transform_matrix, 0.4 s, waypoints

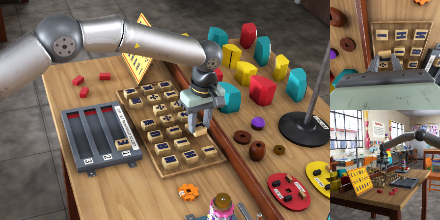R 726 49 849, 1 -1 -100, -99 -12 -1, 35. Base. Camera 277 -789 1643, 30 73 -62, 94 -34 5
matrix: 0.119 -0.993 0.010 0.726 -0.993 -0.119 -0.005 0.049 0.006 -0.010 -1.000 0.849; gripper: 0.035
base: 0.000 0.000 0.000

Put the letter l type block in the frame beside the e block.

matrix: 0.730 -0.682 0.031 0.678 -0.683 -0.731 -0.002 0.064 0.024 -0.019 -1.000 0.860; gripper: 0.026
